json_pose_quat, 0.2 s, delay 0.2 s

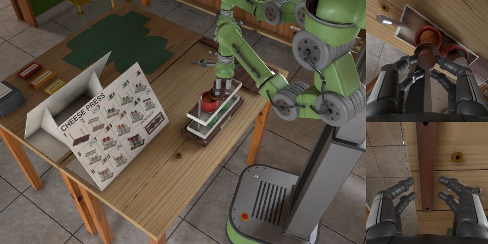R 486 -474 70, 0 0 -100, 26 97 0, 49, tips 19 -33 147, 18 32 146, -18 32 146, -18 -33 146. L 360 27 221, 0 0 -100, 25 -97 0, 29, tips 18 21 147, 18 -24 147, -18 -13 144, -18 13 144. Base. Camera 155 1017 1203, 22 -61 -76, -94 -35 0
{"right": {"position": [0.486, -0.474, 0.070], "rotation": [0.000, -0.132, -0.991, 0.001], "gripper": 0.049, "thumb": [0.019, -0.033, 0.147], "index": [0.018, 0.032, 0.146], "middle": [-0.018, 0.032, 0.146], "ring": [-0.018, -0.033, 0.146]}, "left": {"position": [0.360, 0.027, 0.221], "rotation": [0.002, 0.992, 0.127, -0.002], "gripper": 0.029, "thumb": [0.018, 0.021, 0.147], "index": [0.018, -0.024, 0.147], "middle": [-0.018, -0.013, 0.144], "ring": [-0.018, 0.013, 0.144]}, "base": [0.000, 0.000, 0.000]}

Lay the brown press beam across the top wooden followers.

{"right": {"position": [0.484, -0.474, 0.055], "thumb": [0.019, -0.033, 0.146], "ring": [-0.018, -0.032, 0.146]}, "left": {"position": [0.374, 0.029, 0.219], "gripper": 0.014, "thumb": [0.018, 0.014, 0.145], "index": [0.018, -0.012, 0.144]}}
